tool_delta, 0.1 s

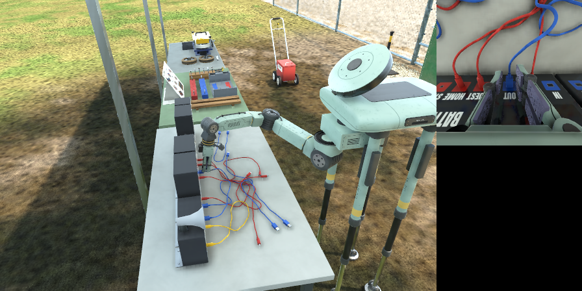R -130 911 1247, -16 99 -2, 10 0 -100, 26. Base. Camera 1808, -4 53 85, 100 7 0

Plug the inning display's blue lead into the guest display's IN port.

R515505477504500523500 B500500500
